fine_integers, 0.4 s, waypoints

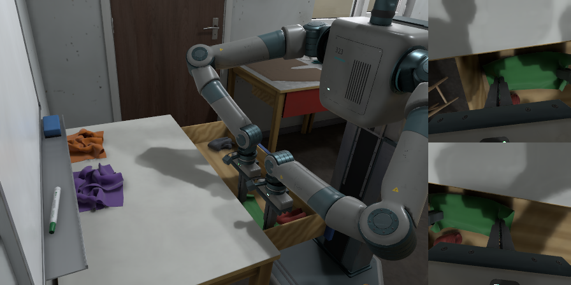R 417 -89 691, 0 0 -100, 1 -100 0, 3. L 416 84 691, 0 0 -100, 0 -100 0, 4. Base. Camera 961 721 1469, -40 -77 -49, -90 43 5
41676,-8880,69112,-31396,-135,47,323,41608,8401,69055,31367,56,-37,364,0,0,0

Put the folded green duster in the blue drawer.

41823,-8966,68275,-31433,-87,12,0,41677,8479,68381,31384,50,12,64,-60,1,-1
